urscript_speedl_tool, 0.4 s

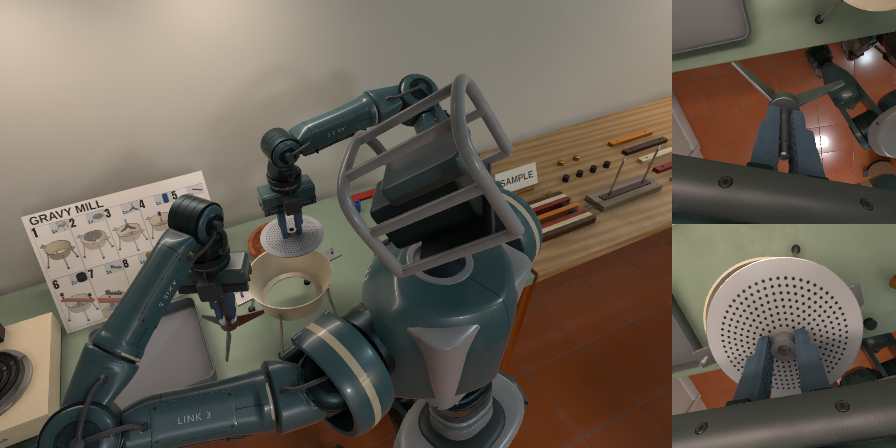R -124 667 761, 0 100 0, 92 0 38, 21. L -215 626 509, 0 100 1, 100 0 1, 10. Base. Camera 925, -3 65 76, 100 4 0

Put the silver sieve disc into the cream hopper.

speedl(in_tool([0.000, 0.000, 0.000, 0.00, 0.00, 0.00]), a=5) # right
rq_move(224) # right
speedl(in_tool([0.000, -0.001, 0.000, 0.00, 0.00, 0.00]), a=5) # left
rq_move(240) # left
set_base([0.002, 0.012, 0.061])
